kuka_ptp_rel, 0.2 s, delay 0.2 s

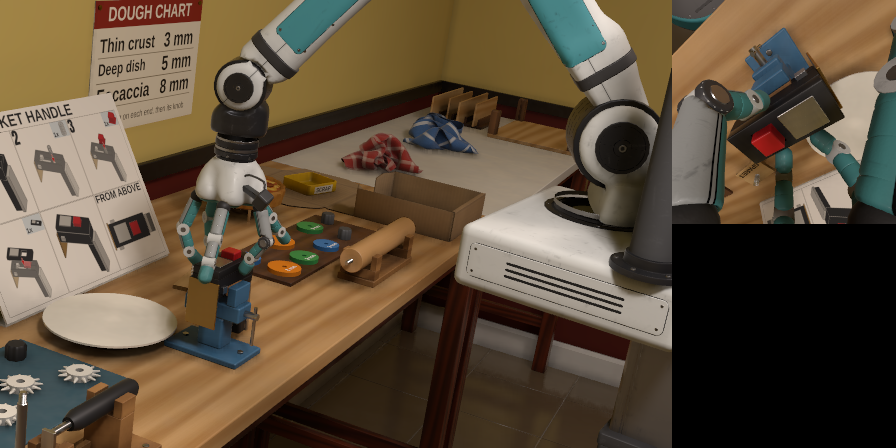R joints -26 30 110 0 39 18, 509 219 138, 0 0 -100, 99 12 0, 52, tips 0 -34 147, 113 -37 129, 20 28 147, -20 28 147, -113 -37 129. Torso joints 788. Base. Camera -301 1357 640, 47 -83 -29, -84 -52 14

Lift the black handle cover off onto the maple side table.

GRIP(28.9)
SET_thumb({thumb_x 0.0, thumb_y 10.6, thumb_z -5.0})
SET_index({index_x -1.5, index_y 0.5, index_z 0.9})
SET_middle({middle_x -5.1, middle_y -7.2, middle_z -4.1})
SET_ring({ring_x 5.1, ring_y -7.3, ring_z -4.1})
SET_little({little_x 1.5, little_y 0.5, little_z 0.9})
